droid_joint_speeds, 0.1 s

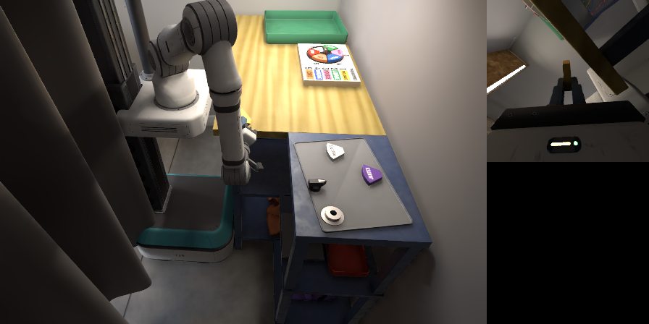R joints 56 53 117 35 97 -45, 307 -140 908, 0 100 -1, -64 -1 -77, 13. Torso joints 491. Base. Camera 365 -912 1517, -5 70 -72, 100 6 0

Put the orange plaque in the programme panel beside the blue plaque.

[0.00, 0.00, 0.00, 0.00, 0.05, 2.10, 0.92, 0.001, 0.000, 0.000, 0.00]
